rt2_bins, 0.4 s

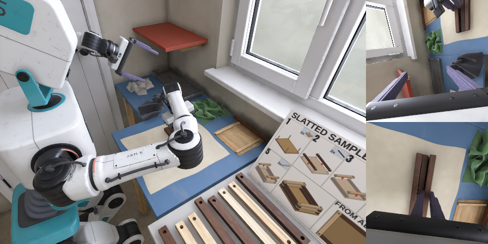R 513 -55 798, 21 0 -98, 98 1 21, 17. L 478 202 1047, 82 0 -57, -57 0 -82, 128. Base. Camera 147 -648 1452, 40 66 -63, 85 -52 -1

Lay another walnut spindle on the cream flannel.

0 128 127 128 128 128 126 198 128 128 128 128 128 128 0 128 128 128
